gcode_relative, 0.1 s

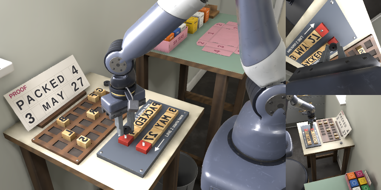R 395 148 65, 0 0 -100, 39 92 0, 24. Base. Camera 37 655 607, 42 -71 -57, -86 -50 -1

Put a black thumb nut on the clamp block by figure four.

G91 G1 X0.0 Y-0.8 Z-1.3 A0.0 B0.0 C0.0 S18.5
